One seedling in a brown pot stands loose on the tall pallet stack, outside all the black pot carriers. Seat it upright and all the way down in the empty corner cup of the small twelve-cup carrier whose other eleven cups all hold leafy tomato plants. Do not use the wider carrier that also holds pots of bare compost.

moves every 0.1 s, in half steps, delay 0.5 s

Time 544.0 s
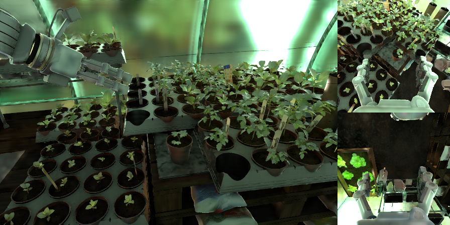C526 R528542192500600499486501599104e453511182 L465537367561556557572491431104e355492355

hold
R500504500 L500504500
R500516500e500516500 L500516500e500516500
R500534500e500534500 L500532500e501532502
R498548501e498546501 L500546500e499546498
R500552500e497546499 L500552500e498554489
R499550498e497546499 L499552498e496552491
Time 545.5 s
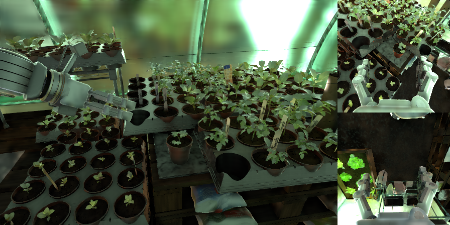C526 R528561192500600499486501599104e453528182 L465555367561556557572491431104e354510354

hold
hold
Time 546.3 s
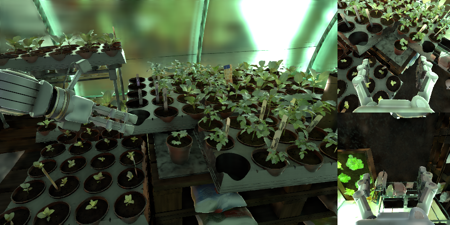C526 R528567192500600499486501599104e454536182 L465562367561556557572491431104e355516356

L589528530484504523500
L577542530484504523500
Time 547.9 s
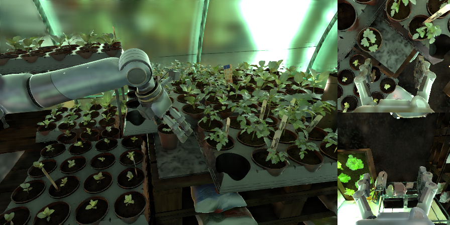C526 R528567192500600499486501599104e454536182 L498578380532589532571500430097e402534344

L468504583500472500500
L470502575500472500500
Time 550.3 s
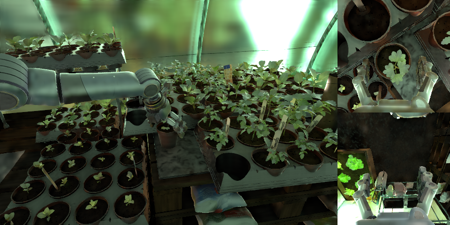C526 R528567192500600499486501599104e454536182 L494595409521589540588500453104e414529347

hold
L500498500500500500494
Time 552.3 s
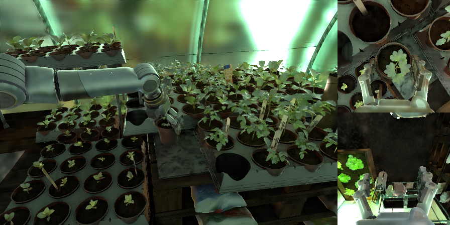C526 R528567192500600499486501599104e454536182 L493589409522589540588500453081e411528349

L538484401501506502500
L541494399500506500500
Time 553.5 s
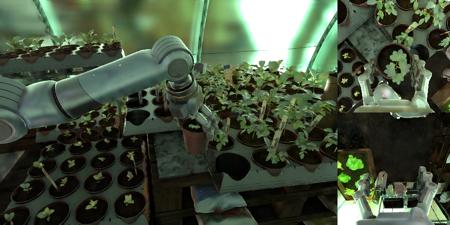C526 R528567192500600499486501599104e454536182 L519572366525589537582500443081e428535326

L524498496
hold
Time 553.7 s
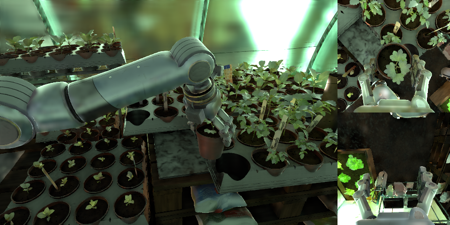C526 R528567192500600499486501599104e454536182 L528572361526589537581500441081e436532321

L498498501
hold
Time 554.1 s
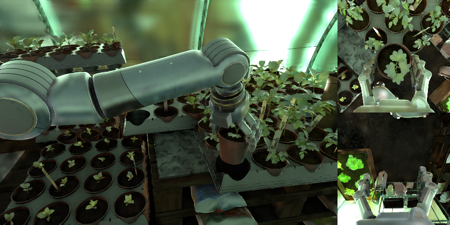C526 R528567192500600499486501599104e454536182 L538572358527589536579501439081e445526317

L496516501
L496534501
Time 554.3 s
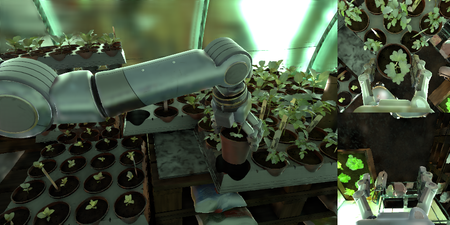C526 R528567192500600499486501599104e454536182 L538572358527589536579500439081e445526317

L496552501
L500556500
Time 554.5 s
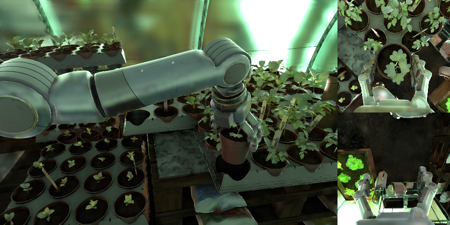C526 R528567192500600499486501599104e454536182 L538572358527589536579500439081e445526317

L499558498
L499550498
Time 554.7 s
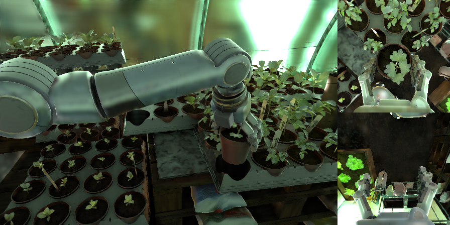C526 R528567192500600499486501599104e454536182 L538573358527589536579500439081e445526317

L499540498
L499530498
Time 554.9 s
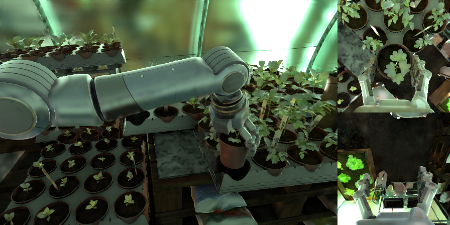C526 R528567192500600499486501599104e454536182 L537579359527589536579500439081e445526317

L499520498
L499512498
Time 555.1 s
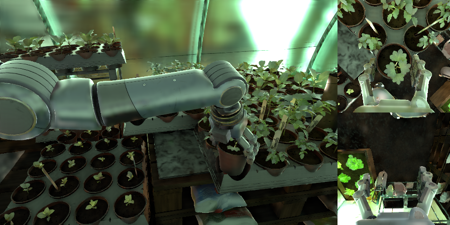C526 R528567192500600499486501599104e454536182 L537585359527589536579500439081e445526317

L500504500
hold
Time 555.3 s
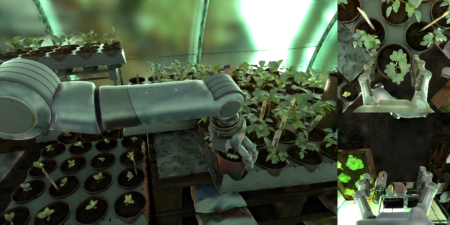C526 R528567192500600499486501599104e454536182 L537590359527589536579500439081e446525316

hold
hold
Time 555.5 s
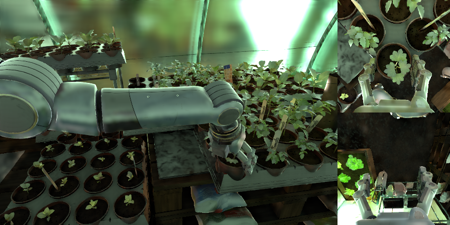C526 R528567192500600499486501599104e454536182 L537593358527589536579500439081e447525316

hold
L498500501500500500514
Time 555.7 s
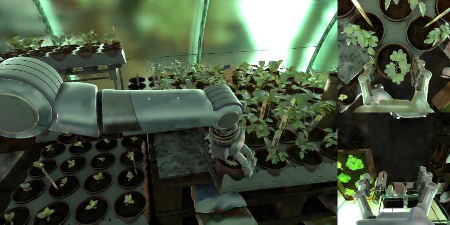C526 R528567192500600499486501599104e454536182 L537593358527589536579500439081e447525316

hold
hold
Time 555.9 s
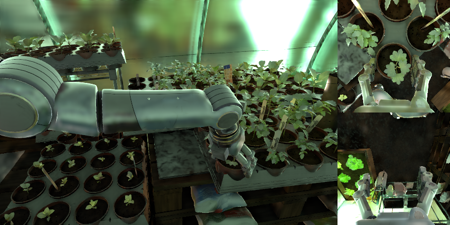C526 R528567192500600499486501599104e454536182 L537593358527589536579500439081e447525316

hold
L499496498
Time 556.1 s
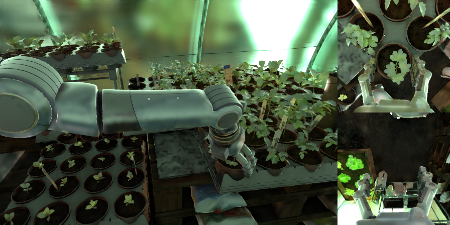C526 R528567192500600499486501599104e454536182 L537593358527589536579500439081e447525316

hold
L499492498
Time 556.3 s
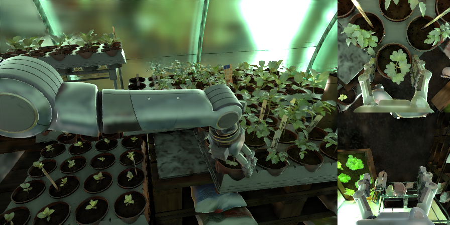C526 R528567192500600499486501599104e454536182 L537593358527589536579500439084e447525316

L497478499
L495460496502500499500
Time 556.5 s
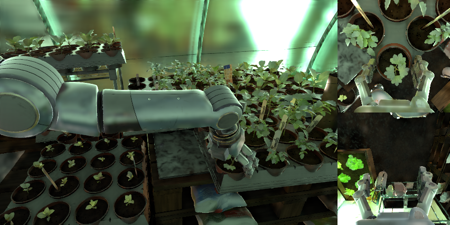C526 R528567192500600499486501599104e454536182 L537593359527589536579500439093e447525316

L489444490
L483432482503500498508
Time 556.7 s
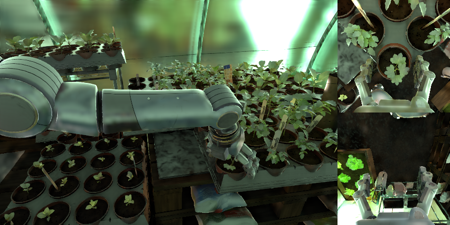C526 R528567192500600499486501599104e454536182 L537593358527589536579500439095e447525316

L478424474504500495500
L475422469504500495500
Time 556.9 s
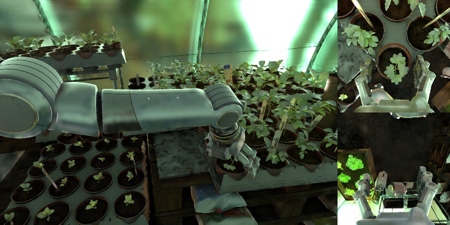C526 R528567192500600499486501599104e454536182 L537591358527589536579500439095e446526316

L473422470505500497500
L475430473506500498500
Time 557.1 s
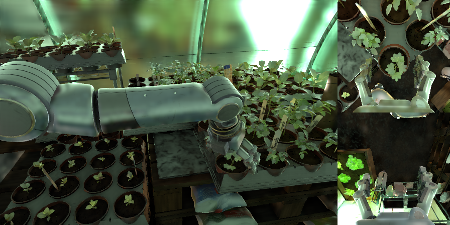C526 R528567192500600499486501599104e454536182 L536586358528589536579500439095e444528316

L479442475506498498500
L486460483503498498500
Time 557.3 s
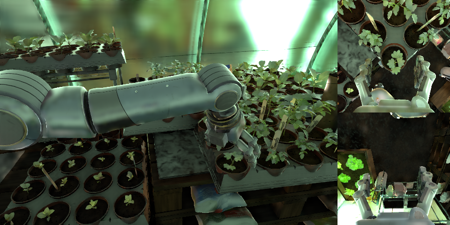C526 R528567192500600499486501599104e454536182 L534578355530588538579500439103e440531315

L495480492
hold
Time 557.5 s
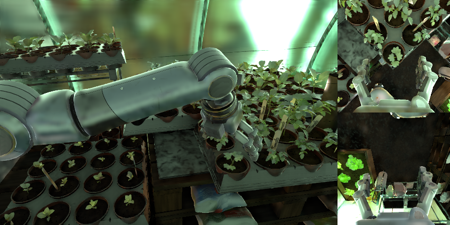C526 R528567192500600499486501599104e454536182 L532570352531587539579499439103e437534313

hold
L500498500
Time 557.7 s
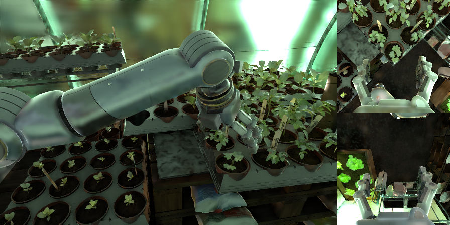C526 R528567192500600499486501599104e454536182 L530564349532585541579500439103e436535311

hold
hold
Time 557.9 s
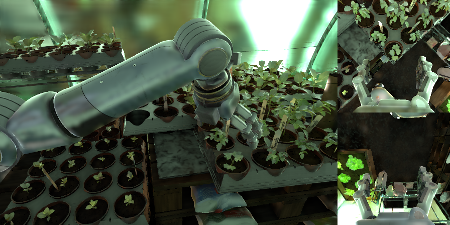C526 R528567192500600499486501599104e454536182 L529561348533585541579499439103e435536311

hold
hold
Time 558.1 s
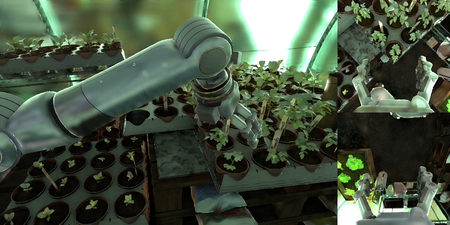C526 R528567192500600499486501599104e454536182 L529561348532585541579500439103e436536311

hold
hold
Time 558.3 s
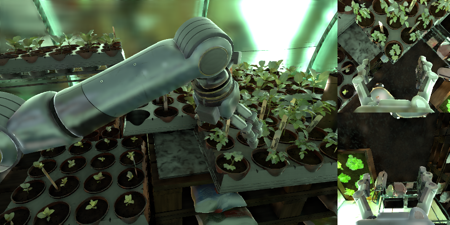C526 R528567192500600499486501599104e454536182 L529561348532585541579500439103e436536311

hold
hold
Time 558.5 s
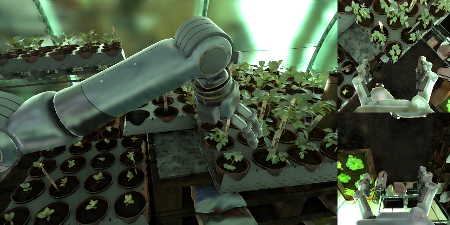C526 R528567192500600499486501599104e454536182 L529561348532585541579500439103e436536311

hold
hold
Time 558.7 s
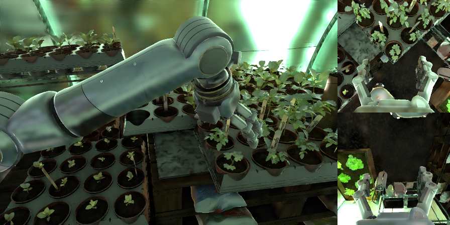C526 R528567192500600499486501599104e454536182 L529561348532585541579500439103e436536311

hold
hold
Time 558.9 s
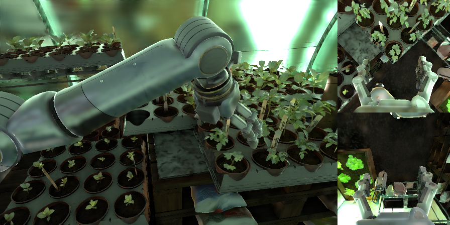C526 R528567192500600499486501599104e454536182 L529561348532585541579500439103e436536311

hold
hold
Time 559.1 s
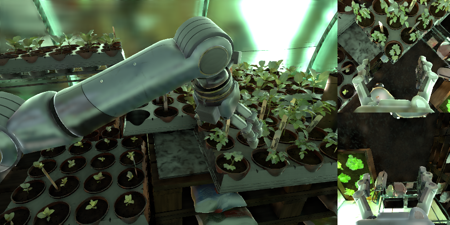C526 R528567192500600499486501599104e454536182 L529561348532585541579500439103e436536311

hold
hold
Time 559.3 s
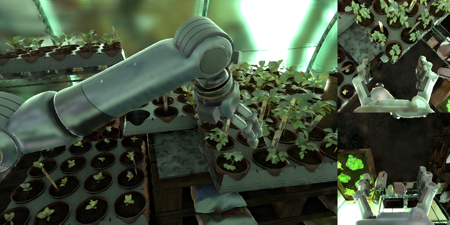C526 R528567192500600499486501599104e454536182 L529561348532585541579500439103e436536311

done
